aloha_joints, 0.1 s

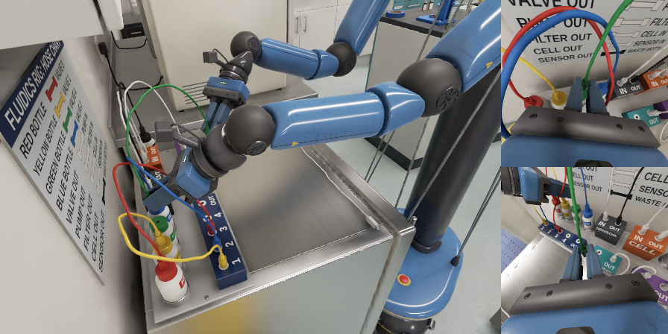R joints -8 24 89 29 -67 147, 701 -34 171, 61 53 -59, 65 -76 1, 13. L joints -2 44 52 21 -45 154, 848 133 155, 76 -28 -59, -35 -94 -1, 13. Torso joints 711. Base. Camera 795 562 517, -23 -75 -62, -94 34 -7
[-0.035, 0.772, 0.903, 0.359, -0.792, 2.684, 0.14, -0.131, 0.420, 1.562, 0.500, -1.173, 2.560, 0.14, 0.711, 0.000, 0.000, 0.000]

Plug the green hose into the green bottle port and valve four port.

[-0.036, 0.762, 0.869, 0.379, -0.730, 2.675, 0.00, -0.133, 0.419, 1.552, 0.509, -1.150, 2.558, 0.00, 0.711, 0.000, 0.000, 0.000]
